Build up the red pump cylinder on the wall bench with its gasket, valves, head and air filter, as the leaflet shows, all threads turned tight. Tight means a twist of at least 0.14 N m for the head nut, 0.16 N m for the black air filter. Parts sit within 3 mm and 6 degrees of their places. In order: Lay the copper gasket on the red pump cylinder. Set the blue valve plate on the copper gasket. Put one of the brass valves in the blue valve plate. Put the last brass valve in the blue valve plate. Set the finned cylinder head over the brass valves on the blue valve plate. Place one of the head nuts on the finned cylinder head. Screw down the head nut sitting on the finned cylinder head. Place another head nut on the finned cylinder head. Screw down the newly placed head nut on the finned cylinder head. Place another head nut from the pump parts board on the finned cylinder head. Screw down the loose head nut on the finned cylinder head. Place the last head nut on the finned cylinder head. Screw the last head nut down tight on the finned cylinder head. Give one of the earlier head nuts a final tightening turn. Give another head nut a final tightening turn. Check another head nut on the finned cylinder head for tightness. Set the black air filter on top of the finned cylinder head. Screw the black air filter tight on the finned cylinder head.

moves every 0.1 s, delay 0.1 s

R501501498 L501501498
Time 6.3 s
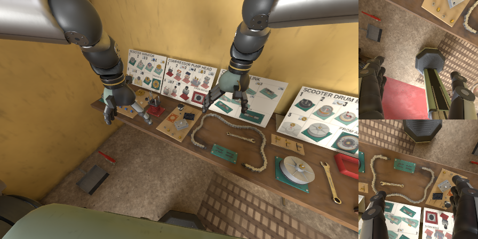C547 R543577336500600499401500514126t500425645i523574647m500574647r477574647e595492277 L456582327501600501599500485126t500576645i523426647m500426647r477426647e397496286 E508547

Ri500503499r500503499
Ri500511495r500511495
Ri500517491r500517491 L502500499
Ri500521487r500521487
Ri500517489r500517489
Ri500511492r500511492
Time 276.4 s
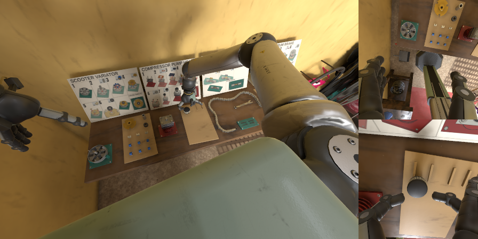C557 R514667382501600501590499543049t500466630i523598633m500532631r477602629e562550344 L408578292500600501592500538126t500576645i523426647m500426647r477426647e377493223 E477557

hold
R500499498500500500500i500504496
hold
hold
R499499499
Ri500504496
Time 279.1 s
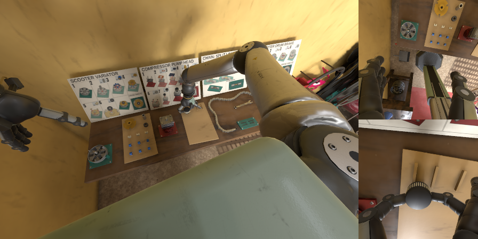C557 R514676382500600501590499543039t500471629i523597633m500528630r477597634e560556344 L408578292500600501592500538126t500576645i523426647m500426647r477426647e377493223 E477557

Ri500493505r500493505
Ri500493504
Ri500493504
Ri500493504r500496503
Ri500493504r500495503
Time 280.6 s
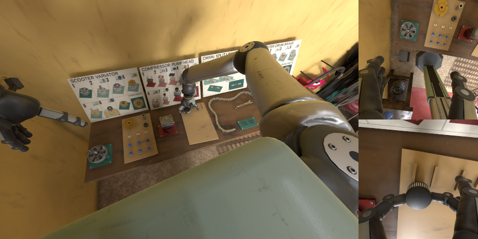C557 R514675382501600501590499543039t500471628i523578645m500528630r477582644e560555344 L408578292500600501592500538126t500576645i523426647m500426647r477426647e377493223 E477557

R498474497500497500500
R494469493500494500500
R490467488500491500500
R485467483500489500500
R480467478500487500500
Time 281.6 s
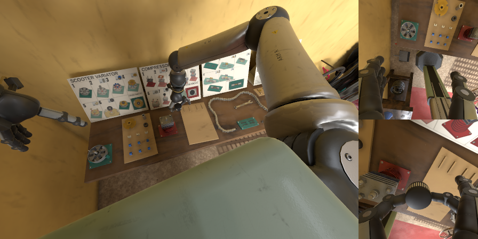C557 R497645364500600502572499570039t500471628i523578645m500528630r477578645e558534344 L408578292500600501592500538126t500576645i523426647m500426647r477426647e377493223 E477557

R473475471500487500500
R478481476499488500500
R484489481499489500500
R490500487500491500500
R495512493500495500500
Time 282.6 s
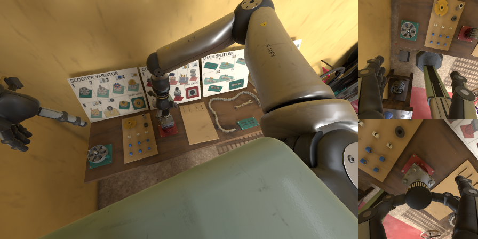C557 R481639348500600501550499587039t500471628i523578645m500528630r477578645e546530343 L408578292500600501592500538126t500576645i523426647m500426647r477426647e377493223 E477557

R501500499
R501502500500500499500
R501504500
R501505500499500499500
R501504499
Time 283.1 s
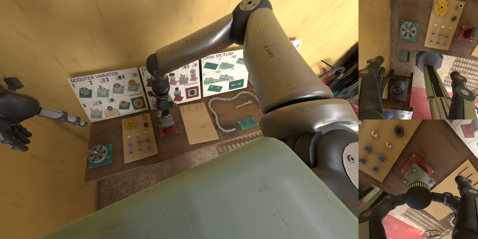C557 R481640348501600501550499587039t500471628i523578645m500528630r477578645e545531343 L408578292500600501592499538126t500576645i523426647m500426647r477426647e377493223 E477557

R501503499
R501503499
R501502499
R501502499
hold
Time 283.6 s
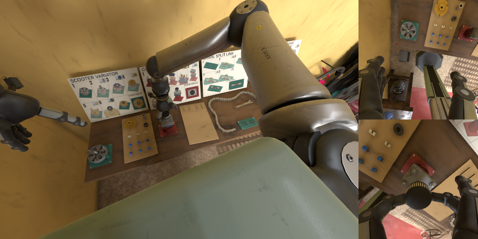C557 R481642348502600500550499587039t500471628i523578645m500528630r477578645e544532343 L408578292500600501592500538126t500576645i523426647m500426647r477426647e377493223 E477557

R501501499
R501501499
hold
R501500499
R501500499
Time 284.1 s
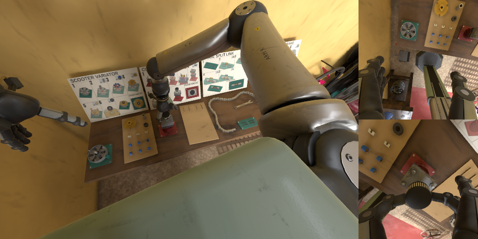C557 R481643348501600500550499587039t500471628i523578645m500528630r477578645e544533343 L408578292500600501592500538126t500576645i523426647m500426647r477426647e377493223 E477557

hold
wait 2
R501499500500509500500
R501499500501521501500
R501499500501535501500
R502499499500546501500
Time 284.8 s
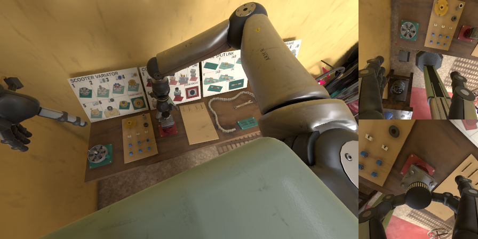C557 R481643348501600500562499578039t500471628i523578645m500528630r477578645e545534344 L408578292500600501592499538126t500576645i523426647m500426647r477426647e377493223 E477557

R502499499500552501500
R502499499500553501500e505511502
R503499499500552500500t500508497m500489496
R503499499500551500500
R503499499501552500500e500502500
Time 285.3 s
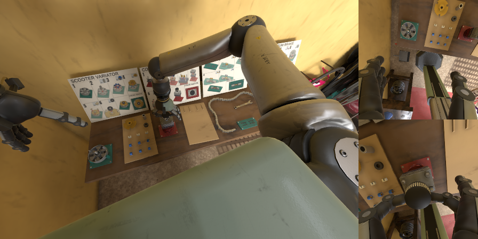C557 R481644348500600500600500498039t500470629i523578645m500527630r477578645e549541345 L408579292500600501592499538126t500576645i523426647m500426647r477426647e377494223 E477557

R503499498501552500500e500497500
R503499498500552501500
R503499498500551501500e500500500
R503499498500551500500
R502499498500552500500e497502500
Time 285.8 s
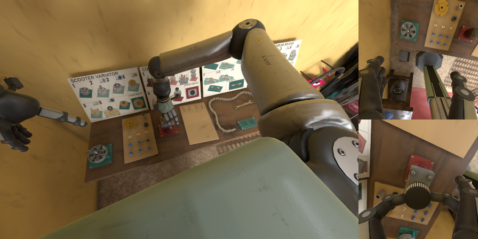C557 R481643348500600500555501416039t500470629i523578645m500526630r477578645e549541344 L408578292500600501592499538126t500576645i523426647m500426647r477426647e378493223 E477557

R502499498500553501500e500497500
R502499497500552501500
R502499497500551500500e498499500
R502499497500551500500e498498500
R502499497500552501500
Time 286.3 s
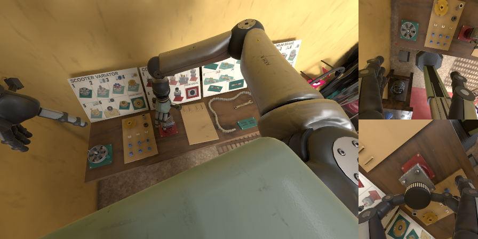C557 R481643348500600500452501412039t500470629i523578645m500527630r477578645e548541344 L408578291500600501592500538126t500576645i523426647m500426647r477426647e377493223 E477557

R502499497500551501500e500500500
R502499497500552500500e498496500
R501499497500552500500
R501499497500552501500e499500500
R501499498500551501500
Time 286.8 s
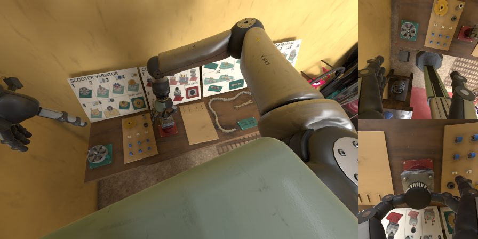C557 R481643348500600500402500481039t500470629i523578645m500527630r477578645e548542344 L408578291500600501592500538126t500576645i523426647m500426647r477426647e377493223 E477557

R501499498500552501500e496497499
R501499498500552501500m500490497
R500498498500551500500e500505501
R501499498500548500500t500506498m500492497
R500499499500530500500t500502499m500497499
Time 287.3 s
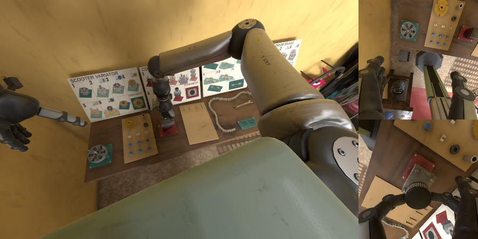C557 R481644349500600500435500576039t500471629i523578645m500527631r477578645e549544345 L408579292500600501592499538126t500576645i523426647m500426647r477426647e377493223 E477557

Rt500499500m500499500
Rm500500499
R500499498500496500500t500499500m500501500
R500499498500477500500t500499500e496493499
R500499498500457500500t500497500m500502500
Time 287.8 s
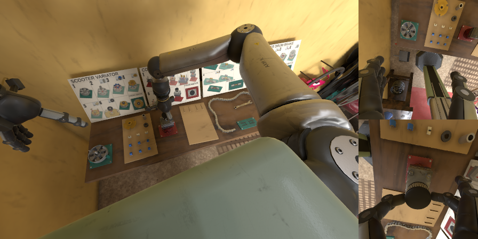C557 R481644349500600500447500585042t500469629i523578645m500529630r477578645e549545345 L408579292500600501592499538126t500576645i523426647m500426647r477426647e377494224 E477557

R500499499500448500500m500502500
R501499499500445500500e495489499
R501500498500445500500i500502499r500502499
R501499499500445500500i500513493r500513493e494486498
R502500498500446499500i500514492r500514492
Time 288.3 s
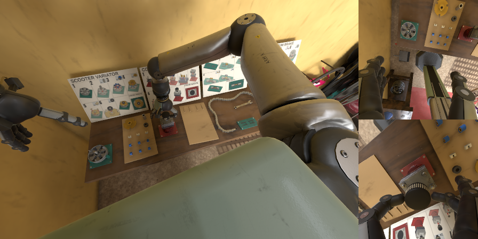C557 R480644348500600500400500509047t500467629i523578645m500531631r477578645e547539344 L408579292500600501592499538126t500576645i523426647m500426647r477426647e377494223 E477557

R501498498501445500500i500514492r500514492
R501499498500445500500t500501500i500513491r500513491e493487497
R501499499500446500500i500510492r500510492
R501499499500446500500
R502499499500445500500i500503497r500504497e492487496
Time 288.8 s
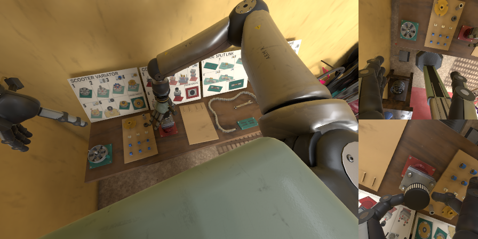C557 R481643348500600500440500420047t500466629i523599633m500531631r477598633e544531343 L408578292500600501592499538126t500576645i523426647m500426647r477426647e377493223 E477557

R502499499500446499500i500502498r500502498e493491497
R501499499501445499500i500502498r500503497
R501500499500445500500e499501500
R502499499500446500500i500502498e502503501
R503499499500445500500i500502498e503506502
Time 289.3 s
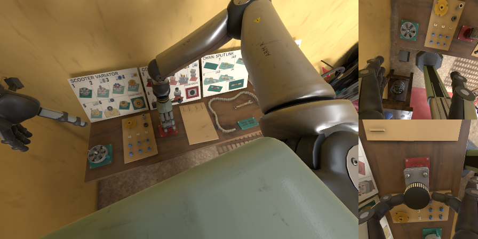C557 R481643348500600500538500408047t500467629i523597634m500531631r477600631e542527342 L408578292500600501592499538126t500576645i523426647m500426647r477426647e377493223 E477557

R502499500500446500500i500502498
R502500500500446500500i500502498e500504501
R501499500501445500500t500499501i500507494m500498500r500502499
R501500500501446500500i500508493m500495500e499502500
R501499500500449499500
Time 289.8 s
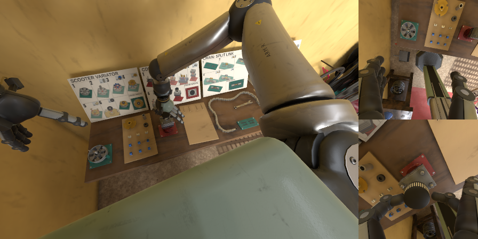C557 R481644348500600500599500485047t500467629i523595636m500531631r477601630e543528342 L408578292500600501592499538126t500576645i523426647m500426647r477426647e377493223 E477557

R502499499500469499500m500495500
Rm500495500
R500499499500499501500t500501500m500498499
Rt500504499i500502498m500495498r500497503
Rt500507498i500499501m500491496r500494505
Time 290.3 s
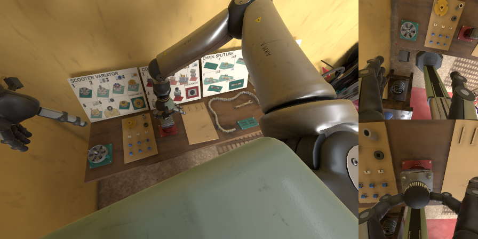C557 R481643348500600500594500533043t500466630i523599633m500526631r477603629e542526341 L408578292500600501592499538126t500576645i523426647m500426647r477426647e377493223 E477557

Rt500507498i500496504m500489495r500494505
R500499500500504500500i500494504m500488495r500494505
R501499500500524500500t500508497i500494504m500487495r500494505
R501499499500545500500i500493504r500494505
R501499500500555500500i500493504r500494504
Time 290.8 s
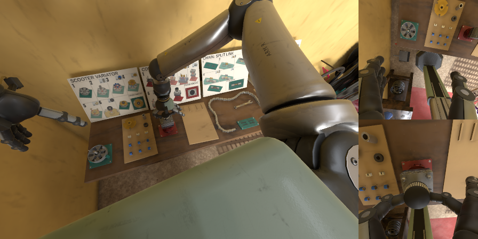C557 R481643348500600500600500510039t500469629i523591638m500525630r477594636e544529343 L408578292500600501592499538126t500576645i523426647m500426647r477426647e377493223 E477557

R501499500500556500500i500493504r500496503
R501499500500555500500i500493504r500497502
R502499500500555500500i500493504r500497502
R502499500500555500500i500494503r500499501
R502499500501555500500e503511502
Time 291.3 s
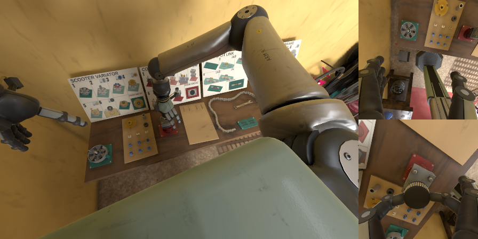C557 R481643348500600500559500419039t500469629i523581644m500525630r477588640e547537344 L408578292500600501592499538126t500576645i523426647m500426647r477426647e378493223 E477557

R502499499501554500500
R503499499500555500500
R503499499500554501500e503510501
R503499499500555501500e500501500
R503499499500555500500e499499500
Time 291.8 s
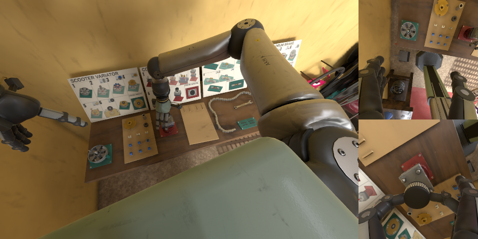C557 R480644348500600500472500404039t500469629i523579645m500525630r477588641e549542345 L408579292500600501592499538126t500576645i523426647m500426647r477426647e378493223 E477557

R503499499500554500500e499498500
R503499498500554500500e499499500
R503499498500554500500
R503499498500554500500e498501500
R503499498500555501500e500500500
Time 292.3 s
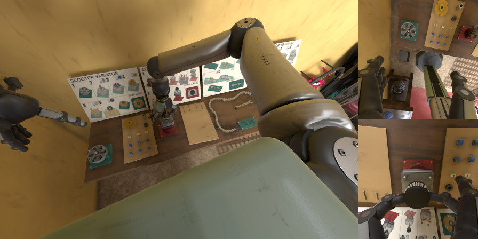C557 R480643348500600500403500474039t500469629i523579645m500525630r477588641e548542344 L408578291500600501592499538126t500576645i523426647m500426647r477426647e378493223 E477557

R502499497500554501500e500499500
R502499497500554501500e500499500
R502499497500553500500
R502499497500550500500t500506498i500499500m500490496
R501499497500531500500t500502499m500496499
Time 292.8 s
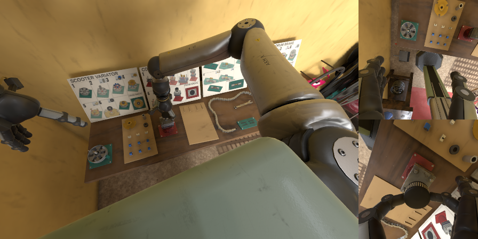C557 R481644349500600500428500569039t500469629i523579645m500525630r477588641e549543344 L408578291500600501592500538126t500576645i523426647m500426647r477426647e377493223 E477557

Rt500499500i500501500m500500501r500501500
Ri500501500m500501500
R500499498500495500500t500499500
R500500498500476500500t500498500m500500499e495493499
R500500498500457500500t500496500m500502499r500499501
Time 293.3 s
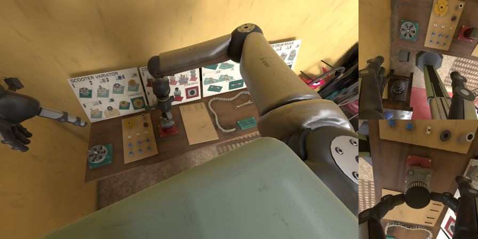C557 R481644349500600500444500583043t500468629i523579645m500528631r477588641e549543345 L408578292500600501592500538126t500576645i523426647m500426647r477426647e377494223 E477557

R500499498500448500500t500496501m500503499
R501499498500445500500t500498500r500499501e495488499
R502499498500445499500t500501500i500510495m500502500r500506496
R501499499500446499500i500514492r500510493
R501500498500445500500i500514492r500508494e492487497
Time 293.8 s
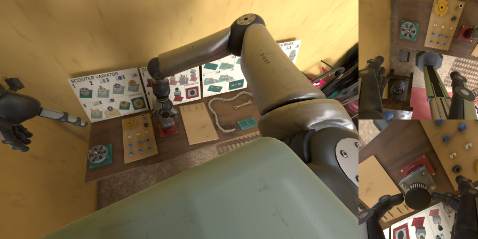C557 R480644348500600500400500510048t500465629i523581644m500531630r477588641e547539344 L408579292500600501592499538126t500576645i523426647m500426647r477426647e377494224 E477557

R501499499500445500500i500511492
R501499499500446500500i500510493r500504497
R501499498500446500500i500507494r500505496
R502499499500445500500i500508493e492486496
R502499499500446500500i500504496r500504496
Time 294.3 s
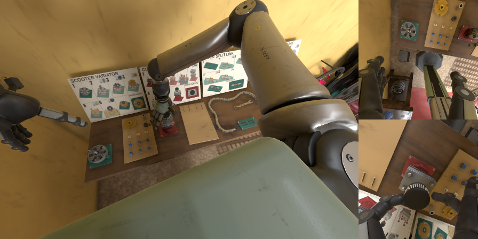C557 R481644348500600500441500419047t500466629i523597634m500531630r477596635e544532343 L408578292500600501592499538126t500576645i523426647m500426647r477426647e377493223 E477557

R501499499500446500500i500504496r500504496e497496499
R502499499501445500500
R502499499501445500500i500504496r500505495e499501500
R502499499500445499500t500501499
R502500500500445499500e501503501
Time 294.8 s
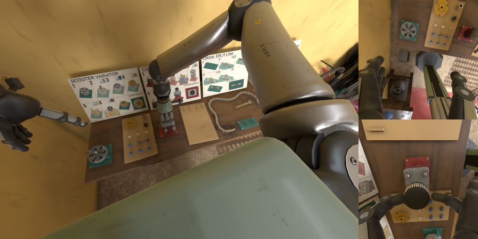C557 R481644348500600500538501408047t500466629i523599632m500531630r477597634e543528342 L408579292500600501592499538126t500576645i523426647m500426647r477426647e377493223 E477557

R501499500500446500500
R502500500500445500500e501503501
R501499500500445500500t500499501i500504496m500499500
R502499500500445500500m500495500e501504501
R501498500501449500500
